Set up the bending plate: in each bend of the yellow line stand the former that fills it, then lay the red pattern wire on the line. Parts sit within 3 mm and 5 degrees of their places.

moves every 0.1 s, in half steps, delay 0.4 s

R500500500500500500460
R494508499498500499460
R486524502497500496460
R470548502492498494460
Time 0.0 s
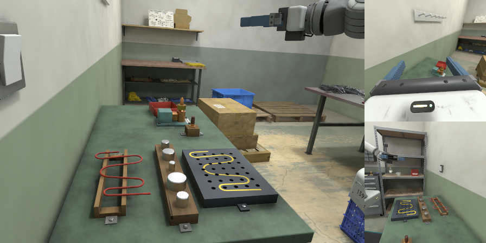C520 R543487417427507568568492573110e670442380

R453572503489496490460
R443590502486496488467
R436600501485496485500
R436604503485498485500
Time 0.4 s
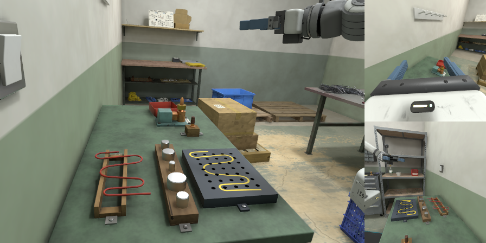C520 R541490417427509568567492574091e668442380

R436604503485496485500
R436606503485496485500
R438602502485496485500
R436604501485496485500
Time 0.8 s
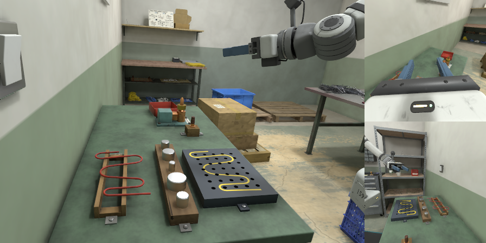C520 R530509417427522564565494576055e651442380

R436602501485496485500
R436604501485496485500
R438602502484496487500
R441600501484496487500
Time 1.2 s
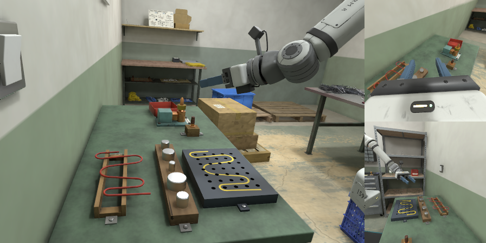C520 R517530417429536560563495578054e630445381

R443594502484496487500
R451582499486496488500
R464566499489498490500
R478548500494498495500
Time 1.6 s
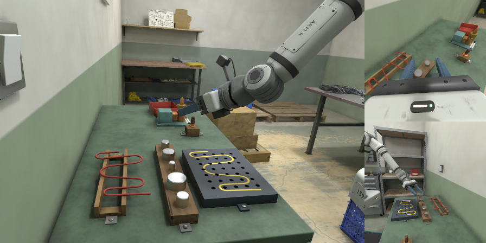C520 R504551418431549554560498580054e610453382

R488534501
R494522499
R498512499
R500506500
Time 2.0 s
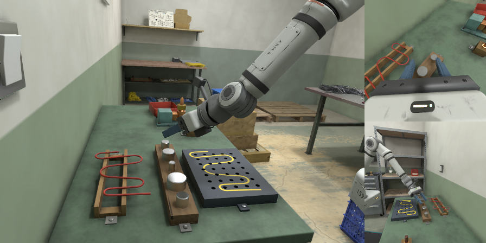C520 R495567418435559548559500581054e596462385

hold
hold
hold
hold
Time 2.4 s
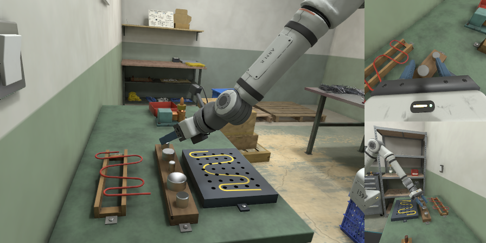C520 R493572418435559547559500581054e592465385

R496516491
R493532483
R493542483
R497538492500500500492
R501528498
R500520500
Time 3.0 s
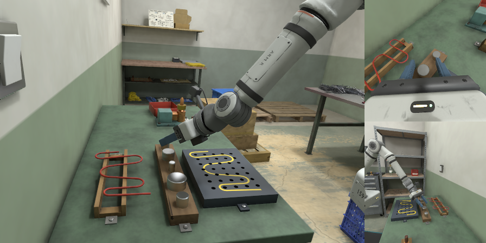C520 R493575416435559547559500581054e589467385

hold
hold
hold
R502500501500500500460
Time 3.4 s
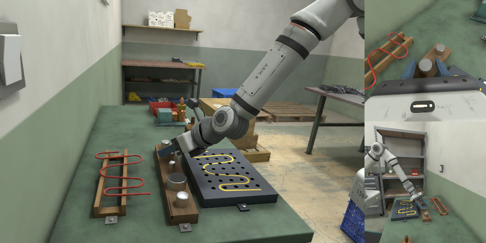C520 R492581415435559547559500581047e586470384

R500500500500500500460
R500500500500500500462
hold
R500496500
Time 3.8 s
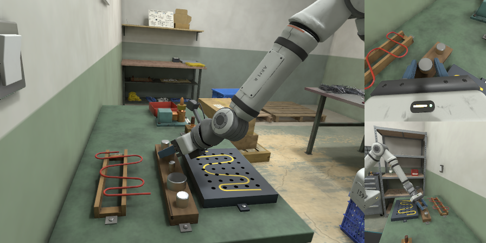C520 R492582415435559547559500581038e585471384

R500486500
R500474500
R502460501500500500500
R511450501
R526440502
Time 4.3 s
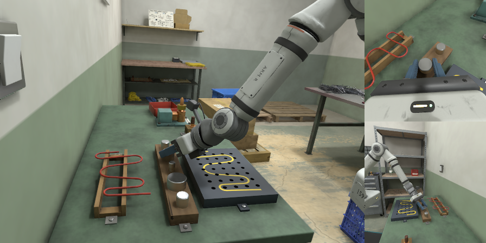C520 R492582415435559547559500581037e585471384

R555448506
R587468511
R608490513
R616498515
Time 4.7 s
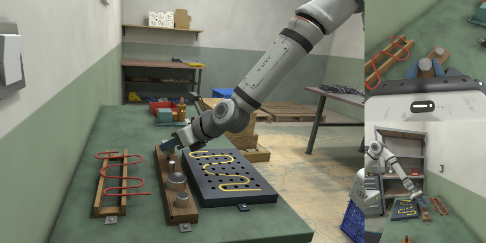C520 R493575415435560547559500581037e590467384

R616500515
R616500515
R600506511
R576520510
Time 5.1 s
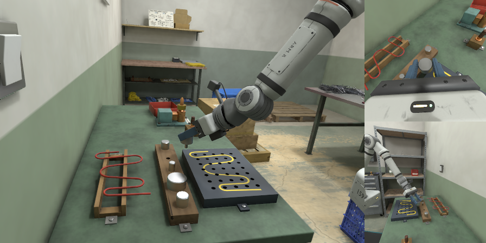C520 R508568417435560547558500581037e602458385

R546530506
R521530504
R506522501
R502514501
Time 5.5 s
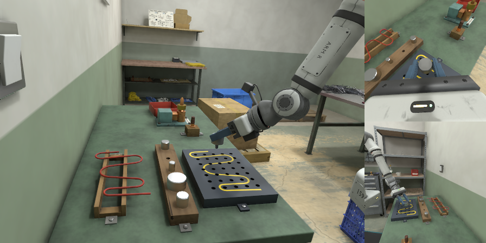C520 R531568420435560547558500581037e613451386

R502508501
hold
hold
hold
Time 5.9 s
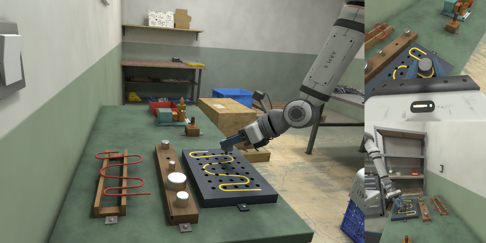C520 R537574421435560547559500581037e611453388

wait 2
R499502497
R499506497
R501510498
R500512500
R502516501
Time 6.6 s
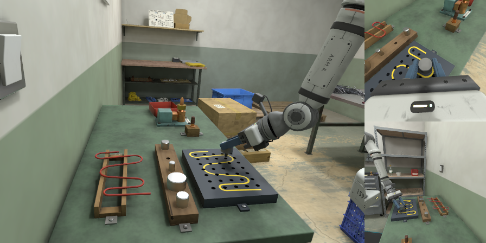C520 R537575421435560547559500581037e609454388

R500520500
R501518498
R501514498
hold
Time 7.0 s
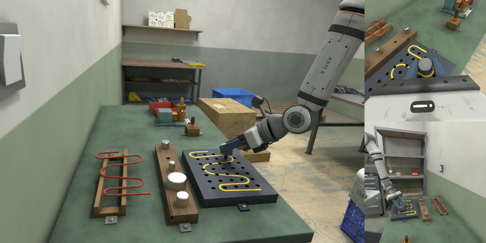C520 R537577421435560547559500581037e607455388

hold
hold
R500500500500500500510
hold
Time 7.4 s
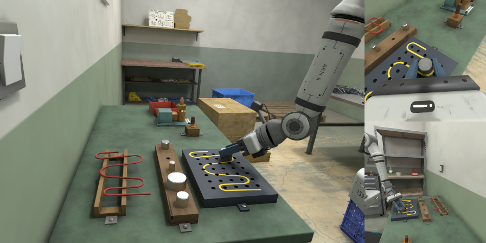C520 R537581421435560547559500581037e603457389

hold
hold
hold
hold
R502498501
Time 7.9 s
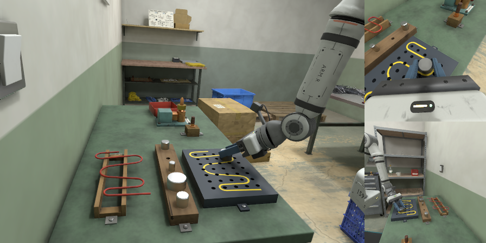C520 R537582421435560547559500581037e603457389

R502484501
R497466501
R479448505
R454446510502498501497
R423462519
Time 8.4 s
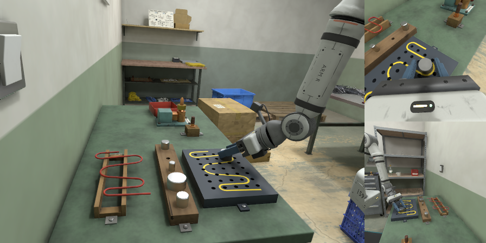C520 R537581421435560547559500581047e603457389

R399484524
R385498526501498503500
R384500528
R387500527501496503500
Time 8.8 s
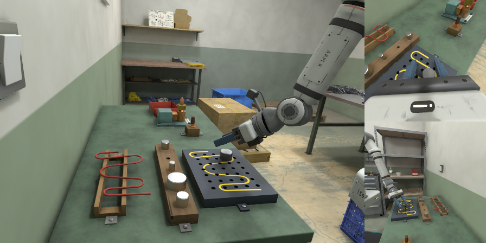C520 R531572422434559547558500581044e610453388

R391500527
R407506524502498501500
R428510517502498501500
R457516509
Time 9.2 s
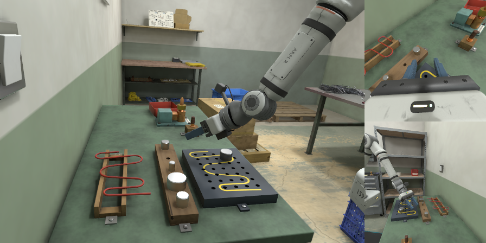C520 R508571428433558547557500582044e601459390

R478518504
R492516503
R497510501
hold
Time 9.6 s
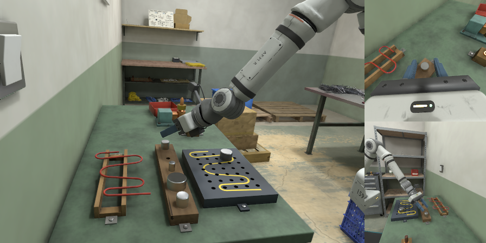C520 R491573432432558546556499583044e591467393

hold
hold
R500500500
hold
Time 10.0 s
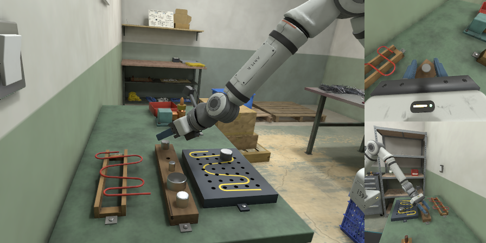C520 R489575432432558546556500583044e588470394

hold
R502510501
R502522501
R502526501
R500522500500500500492
R502516501
R500512500
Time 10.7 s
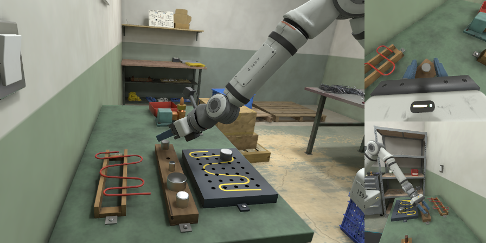C520 R489578432432558546556500583044e586471394

hold
hold
R500500500500500500464
hold
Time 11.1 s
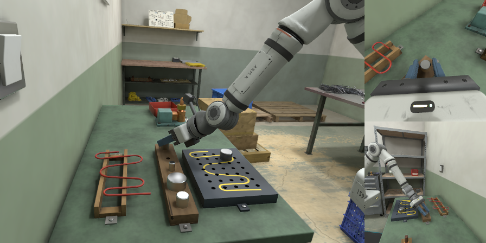C520 R489581432432558546556500583036e585473394

hold
hold
R502498501
R502492501
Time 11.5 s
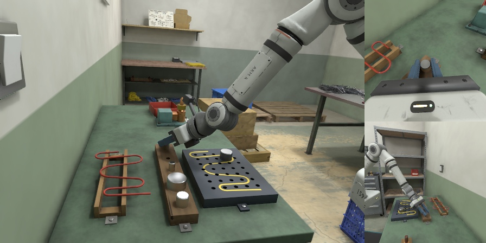C520 R489582432432558546556500583027e584474395

R500482500
R500466500
R503456499
R513446496
R528444490
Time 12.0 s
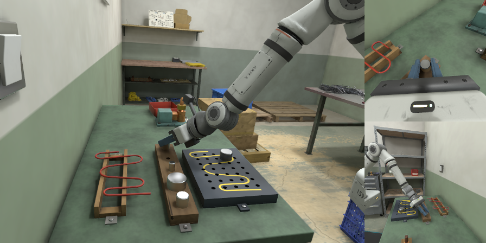C520 R489581432432558546556500583027e585473395

R557458478
R581480470
R591496468
R585504472
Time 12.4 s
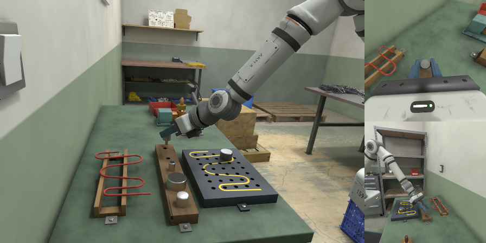C520 R492571431432558546556500583027e592466393

R563516479
R539528486
R517530493
R505524498
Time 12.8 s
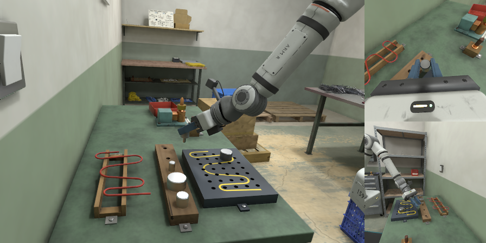C520 R506568426432558546556500583027e599460390

R503514499
R502510501
hold
hold
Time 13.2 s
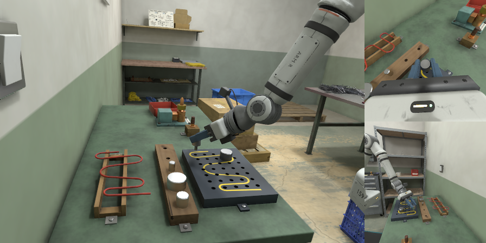C520 R513573424432558546556500583027e601459389

hold
hold
hold
R500504500
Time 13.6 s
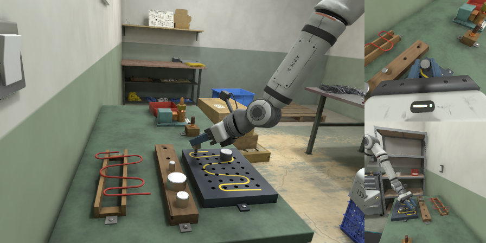C520 R514575424432558546556500583027e599460390

R498510499
R498514499
R498514499
R500516500
R500522500
R500518500
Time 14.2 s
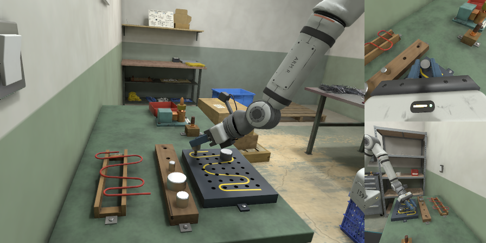C520 R513577424432558546556500583027e598461390

R500514500
hold
hold
hold
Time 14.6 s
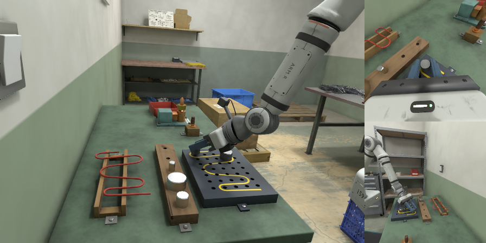C520 R513580424432558546556499583027e595463390

R500500500500500500510
hold
hold
R500500500
R500492500
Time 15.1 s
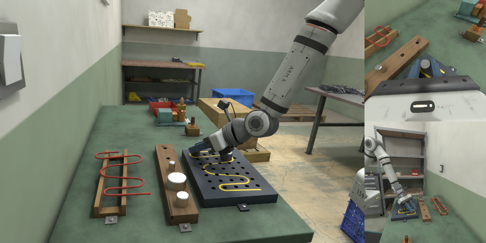C520 R514582424432558546556500583027e594464390

R500478500
R497460494
R488446480
R472448458500498500497
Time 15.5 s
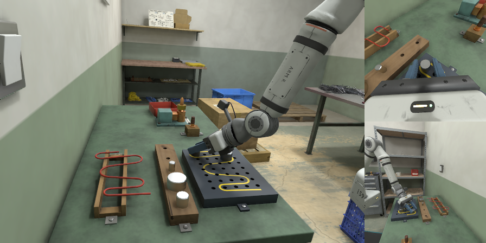C520 R513582424432558546556500583037e594464390

R454470433498498499500
R443492419497498496500
R439502414497498496500
R447504423
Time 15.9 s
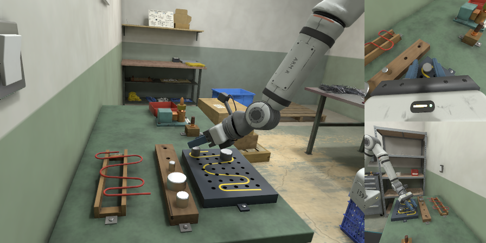C520 R512575422432558546556500583037e599460389

R461510441498498499500
R475516462
R487518482500498500500
R496516491
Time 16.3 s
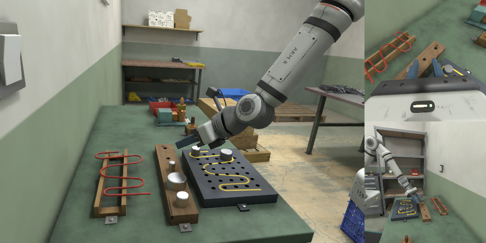C520 R502571407433559544555500584034e597461381

R499512497
R500508500
hold
hold
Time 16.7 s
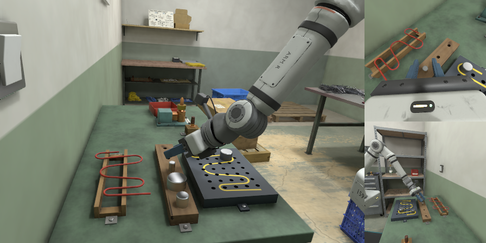C520 R496574398433560543554500584034e592465376

hold
hold
hold
R500510500
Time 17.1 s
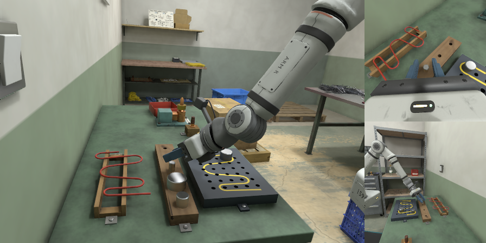C520 R496576398432560543554500584034e591466376

R500520500
R499526502
R499520502500500500492
R502516501
R502510501
R500506500
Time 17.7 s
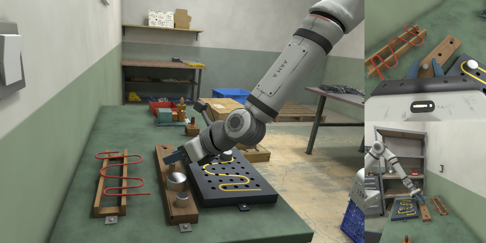C520 R496578398432560543554500584034e590467376

hold
hold
R501498498500500500474
hold
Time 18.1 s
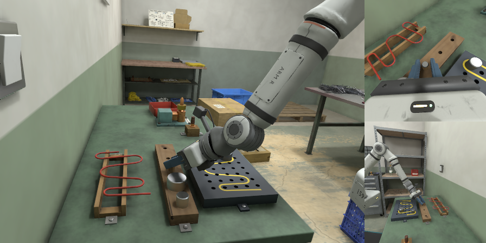C520 R496582398432560543554500584026e587469376

hold
hold
hold
R502490501
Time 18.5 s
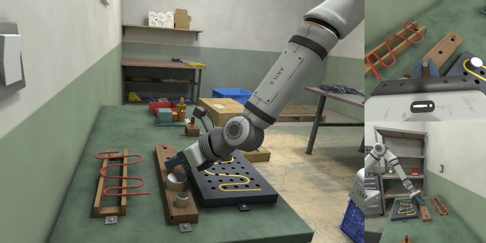C520 R496582398432560543554500584017e587469376

R502480501
R500468500
R503460499
R513450493
R528444485
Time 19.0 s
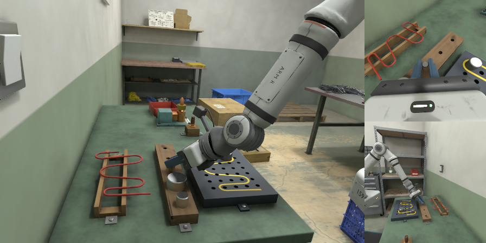C520 R496581398432560543554500584017e588469376

R555460472
R579482460
R593496451
R596498450
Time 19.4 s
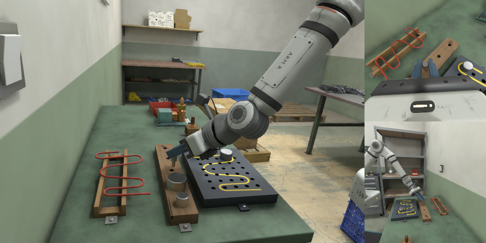C520 R497572397432560543554500584017e593464376

R592502453
R585506458
R561518469
R539528482
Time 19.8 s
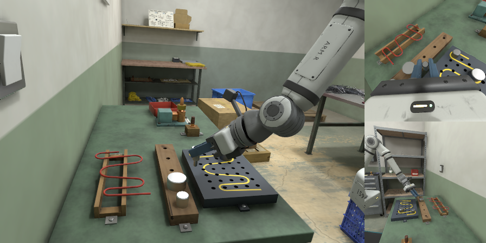C520 R513568389432560543553500585017e604457373

R516532490
R506524497
R501516498
R500510500
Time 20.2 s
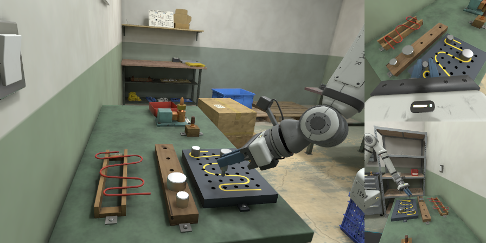C520 R528570382432559543554500584017e611453368

R500506500
hold
hold
hold
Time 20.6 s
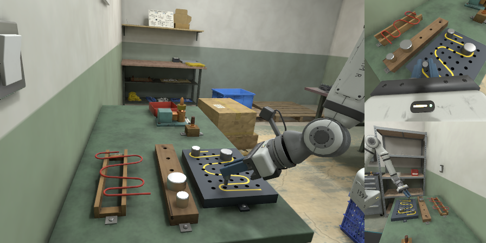C520 R530575381432560543554500584017e608455366

hold
R499502502
R499506502
R499510502
R500514500
R502518501
R500520500
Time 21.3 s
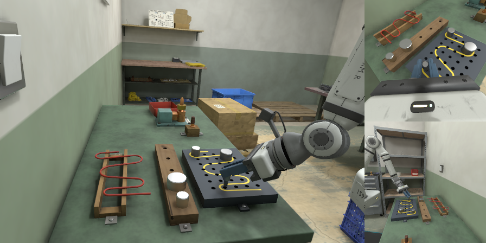C520 R530575381432560543554500584017e607456366

R500518500
R500516500
hold
hold
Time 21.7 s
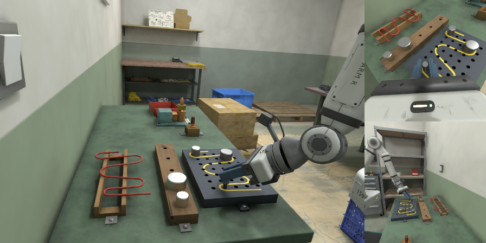C520 R530578381432560543554500584017e604457366

hold
R500500500500500500510
hold
hold
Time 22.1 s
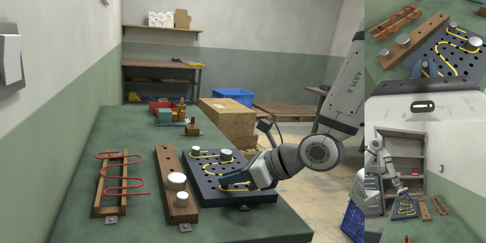C520 R530581381432560543554500584017e601459365

hold
R500492500
R500476500
R494458495500502500500
R481444485498504499500
